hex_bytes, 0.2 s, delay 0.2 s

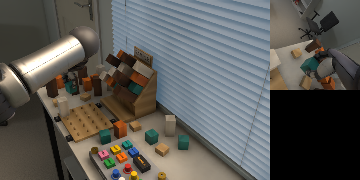R -286 575 1004, 0 100 0, -73 0 68, 31, tips 13 16 104, 20 60 106, 5 59 105, -9 34 52. Base. Camera 1390, 0 51 86, 100 0 0

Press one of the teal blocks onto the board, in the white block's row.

92265D76B7FE7F48B4CBF8008008008008008008008008008008077EF800800800
